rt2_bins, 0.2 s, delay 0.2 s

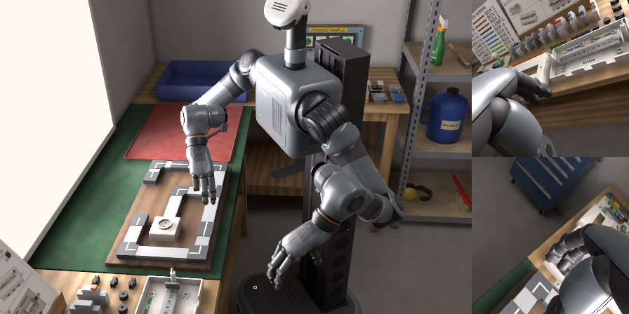R 383 107 1001, 0 0 -100, 22 98 0, 75, tips 17 1 124, 28 92 125, 6 93 125, -13 40 66. L 297 503 1024, 0 0 -100, -100 0 0, 96, tips 17 13 122, 29 -106 123, 6 -107 125, -18 -107 121. Base. Camera 683 1197 1839, -29 -79 -54, -93 36 -4

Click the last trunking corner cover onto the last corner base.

1 128 128 128 128 128 128 56 128 128 128 128 128 128 128 128 128 128 128 128 128 128 128 128 128 128 0 128 128 128 128 128 128 128 128 128 128 128 128 128 128 128
